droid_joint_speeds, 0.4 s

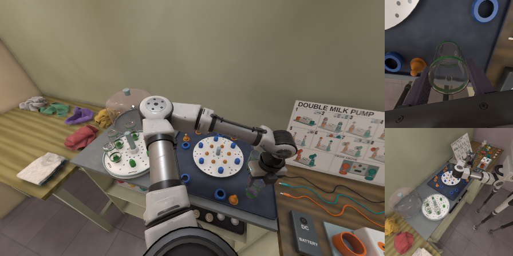R joints -20 103 94 127 -98 -79 -107, 517 -261 101, 0 0 -100, 3 -100 0, 52. Torso joints 687. Base. Camera 254 -2 626, 75 -2 -66, -3 -100 0

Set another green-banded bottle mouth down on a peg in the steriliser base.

[-0.03, 0.07, -0.06, 0.00, -0.09, -0.01, 0.03, 0.59, 0.000, 0.000, 0.000, 0.000]
